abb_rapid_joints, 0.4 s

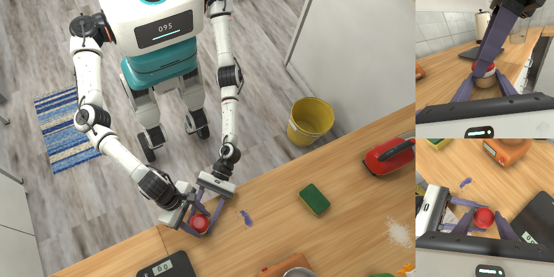R joints 78 19 -62 45 -105 69 -20, 733 -147 59, 41 34 -85, 65 -76 1, 61. L joints 52 -10 -33 38 -103 26 -61, 726 -150 19, 62 -74 -27, -77 -64 1, 61. Torso joints 367. Camera 906 -221 1047, -40 20 -90, 44 90 1
T_ROB_R: MoveAbsJ [78.4,19.0,-61.5,45.3,-105.2,68.9,-20.0], vmax, fine, tool0;
T_ROB_R: g_MoveTo 60.7;
T_ROB_L: MoveAbsJ [52.0,-10.4,-32.7,37.7,-103.1,25.8,-60.6], vmax, fine, tool0;
T_ROB_L: g_MoveTo 60.6;
Set_torso [367.3];

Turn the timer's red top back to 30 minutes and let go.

T_ROB_R: MoveAbsJ [77.0,19.6,-65.0,57.3,-122.5,69.8,19.9], vmax, fine, tool0;
T_ROB_R: g_MoveTo 50.8;
T_ROB_L: MoveAbsJ [52.4,-10.5,-32.8,37.1,-103.3,25.9,-60.5], vmax, fine, tool0;
T_ROB_L: g_MoveTo 51.0;
Set_torso [368.3];
